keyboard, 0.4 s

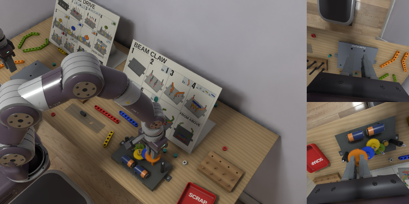R 1 921 515, 0 100 0, -69 0 72, 13. L -603 873 899, 0 100 0, -77 0 63, 23. Base. Camera 1029, 0 78 63, 100 0 0

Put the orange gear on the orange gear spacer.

R> d1 f9 s1 x13
